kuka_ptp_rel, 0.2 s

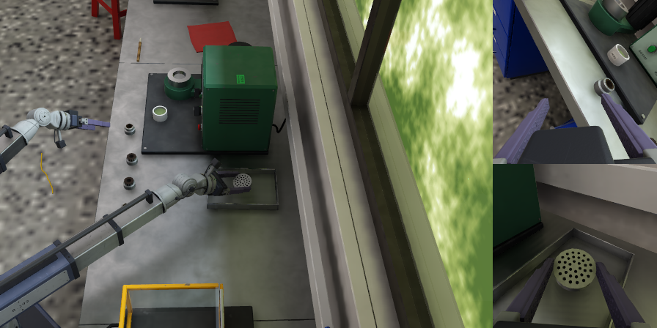R joints 5 129 129 -20 -29 -158, 909 -289 58, 85 -24 -46, -28 -96 0, 63. L joints 16 52 83 36 -45 0, 754 270 31, 79 -20 -57, 22 -78 58, 80. Torso joints 478. Camera -17 -1011 1479, 53 40 -75, 66 -74 7

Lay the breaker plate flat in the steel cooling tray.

R: PTP_REL {A1 0.22, A2 5.3, A3 5.3, A4 2.70, A5 -3.24, A6 -2.41}
R: GRIP(53.5)
